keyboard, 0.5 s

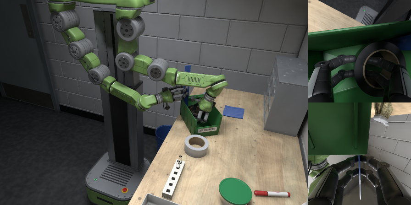R 185 624 1162, 94 -17 31, -30 6 95, 0, tips 18 -6 145, 18 6 146, -18 6 146, -18 -6 146. L 242 745 1053, -30 94 13, 0 -14 99, 18, tips 17 19 129, 18 -15 130, -18 -17 128, -18 15 129. Camera 794, 1 52 85, 100 -1 0

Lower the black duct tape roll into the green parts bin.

L> a6 f23 w10 x15 index -1 0 0 middle -1 0 0 ring -1 0 0
